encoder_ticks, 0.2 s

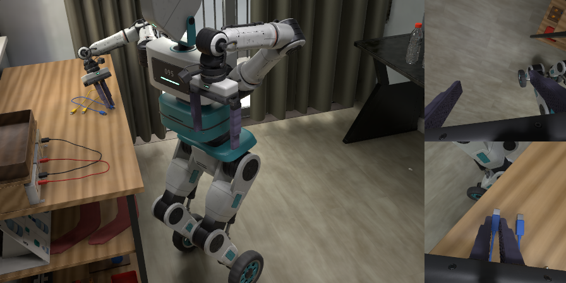R joints 88 129 -104 100 -66 91 -125, 106 -523 28, -2 50 -87, 100 4 0, 14. L joints -1 135 11 85 135 -100 4, 368 451 361, 0 0 -100, 0 -100 0, 128. Torso joints 287. Base. Camera 1106 1209 991, -59 -62 -52, -71 71 -4
3047,3517,868,3187,1294,3086,629,14,2033,3588,2168,3011,3585,912,2090,128,287,0,0,2048

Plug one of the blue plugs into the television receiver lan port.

3040,3527,947,3220,1325,3125,715,0,2032,3590,2170,3007,3587,909,2089,128,285,0,0,2048
